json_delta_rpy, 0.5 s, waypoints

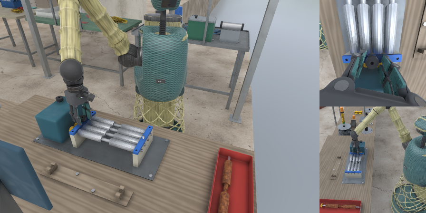R 671 -353 116, 0 -1 -100, 80 -59 1, 42. Base. Camera 1387 -12 703, -81 1 -58, -1 100 4

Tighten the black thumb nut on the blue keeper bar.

{"arm": {"position": {"x": -0.5, "y": -0.1, "z": -0.4}, "rotation": {"roll": 0.3, "pitch": 0.2, "yaw": 59.9}}}
